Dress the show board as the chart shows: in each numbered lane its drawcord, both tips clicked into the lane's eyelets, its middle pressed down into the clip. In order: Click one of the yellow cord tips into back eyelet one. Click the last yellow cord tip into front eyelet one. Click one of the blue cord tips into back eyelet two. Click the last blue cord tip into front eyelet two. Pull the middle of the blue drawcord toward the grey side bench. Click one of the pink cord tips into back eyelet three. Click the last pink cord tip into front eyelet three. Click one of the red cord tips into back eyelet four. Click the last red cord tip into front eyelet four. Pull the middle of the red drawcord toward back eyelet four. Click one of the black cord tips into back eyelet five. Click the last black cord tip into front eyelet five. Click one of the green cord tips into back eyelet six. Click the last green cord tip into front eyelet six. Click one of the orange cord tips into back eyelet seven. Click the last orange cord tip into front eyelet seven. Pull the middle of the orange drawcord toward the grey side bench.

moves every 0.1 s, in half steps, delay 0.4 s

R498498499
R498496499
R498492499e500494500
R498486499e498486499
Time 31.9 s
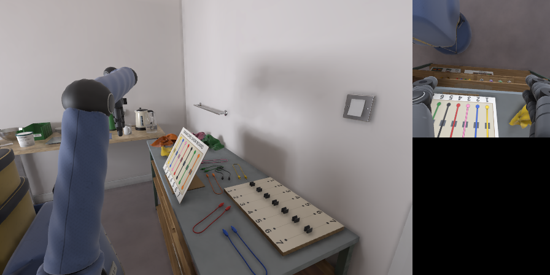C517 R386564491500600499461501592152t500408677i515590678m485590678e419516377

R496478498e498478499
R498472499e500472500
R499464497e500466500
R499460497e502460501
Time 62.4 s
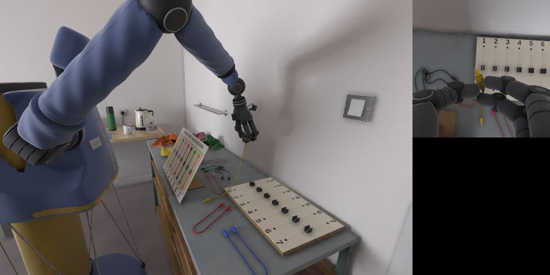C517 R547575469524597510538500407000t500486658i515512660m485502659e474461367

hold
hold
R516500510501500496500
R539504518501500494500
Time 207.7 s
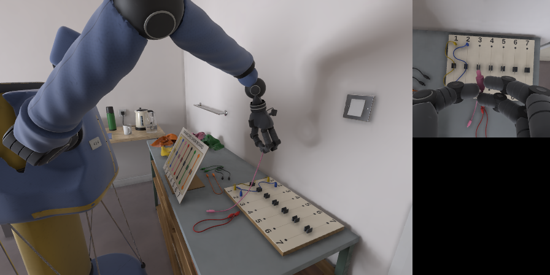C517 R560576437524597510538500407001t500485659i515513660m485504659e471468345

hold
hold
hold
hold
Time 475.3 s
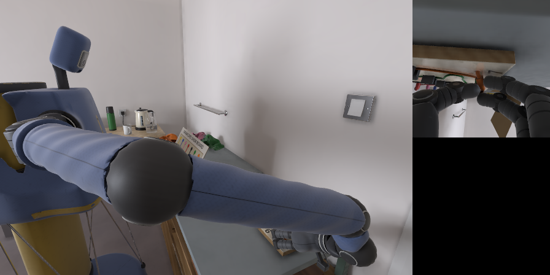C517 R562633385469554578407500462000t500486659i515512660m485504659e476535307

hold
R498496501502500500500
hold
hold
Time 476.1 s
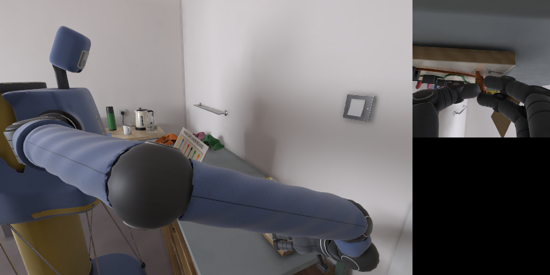C517 R563633384468551579407500462000t500486659i515512661m485504659e476536308

R503498497495500497500
R503498495494500499500
R503498495492500498500
R503498495493500496500
R503498495493500496500
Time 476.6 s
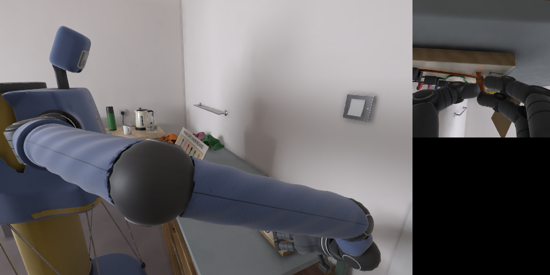C517 R563633384468553578407500462000t500486659i515513661m485504659e477535308

R503500495495500497500
R503502495494500499500i500495498
R503502495492500498500m500498500
R503502495493500496500i500495497
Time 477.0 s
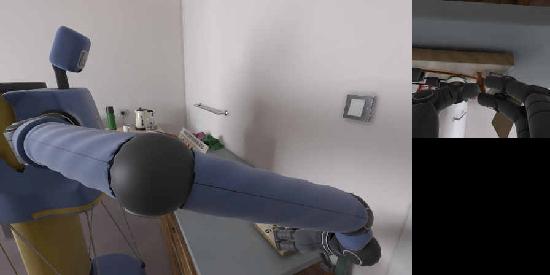C517 R564633383469557576407500462000t500486659i515513661m485505659e477533309

R503504495493500496500
R503506495492500498500
R500508498489500495500
R498512500483500494500
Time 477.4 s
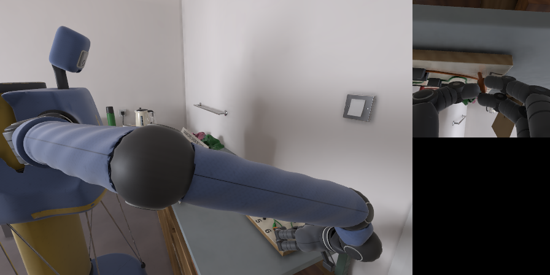C517 R565633382470561574407500463000t500486659i515514662m485505659e478530310

R496514499481500493500
R497510503481500493500e506496510
R495510505481500493500e505502505
R495512505481500493500e506504508
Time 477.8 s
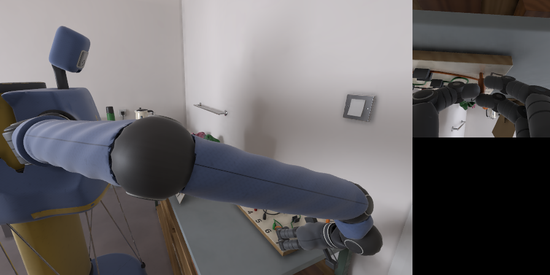C517 R566632380472566570407501463000t500486659i515513661m485502657e478527311

R495514503485498494500e507508506
R495512503491498496500e508510510
R493516503494500499500e505514503
R491516502
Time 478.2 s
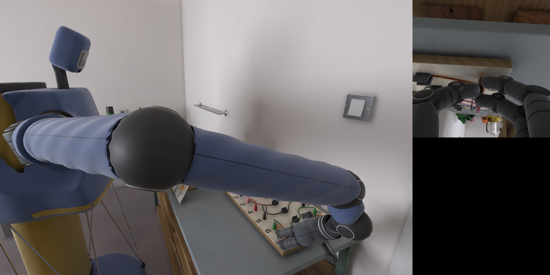C517 R566634380476575561407500463000t500486659i515509659m485501656e477524311

R491516502
R491516502498500501500
hold
hold
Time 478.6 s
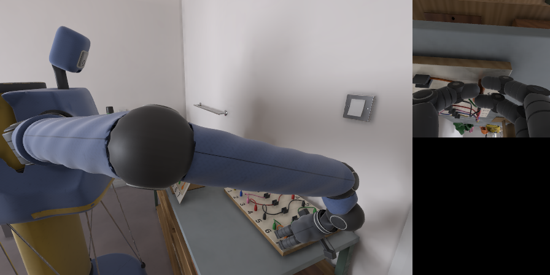C517 R566635380478580555407501462000t500486659i515509659m485500655e477524311

R493506502
R496498501
R494496501
R490498500
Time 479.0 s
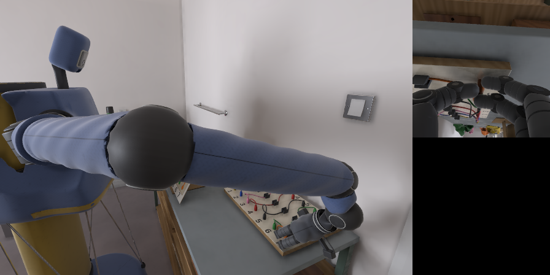C517 R566635380478581555407501463000t500485659i515509659m485499654e477524311

R489506502t500504498
R491512504i500499500
R491516504
R491520502
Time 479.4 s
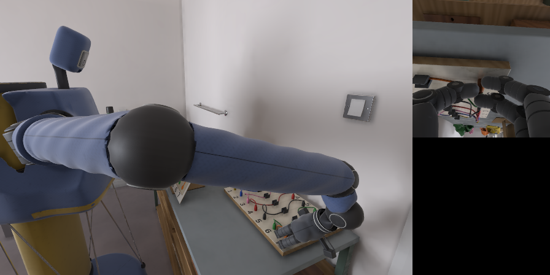C517 R566635380478581555407500463000t500485660i515509659m485500656e477524311

R493520502
hold
hold
R496510501
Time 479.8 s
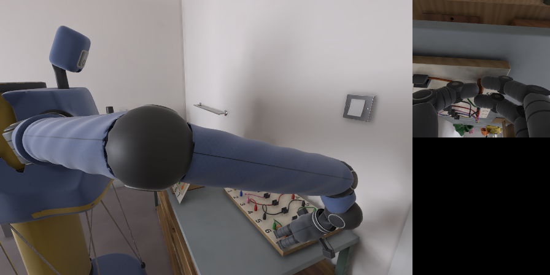C517 R566635380478581555407500463000t500484659i515508659m485499655e477524310

R498504500
R498510501
R495520503
R495520503
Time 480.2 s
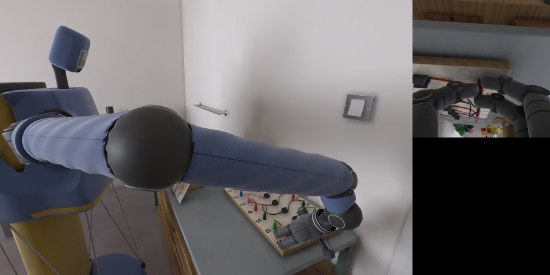C517 R566635380478581555407501462000t500484659i515508659m485499654e477524311

R495520503
hold
R495520505
hold
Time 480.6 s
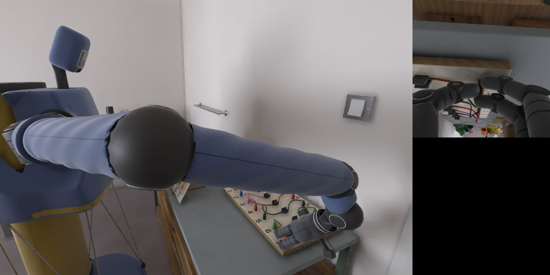C517 R566635380478581555407500462000t500485659i515508659m485500654e477524311

R493520504
R491520504
R489518502
R490518500
R492518498
R495518497
R499518498
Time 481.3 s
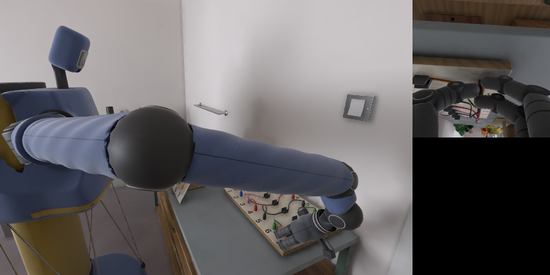C517 R566635380478581555407501463000t500485659i515508659m485500653e477525311

R500518500
R501518502
R499520506
R496520509
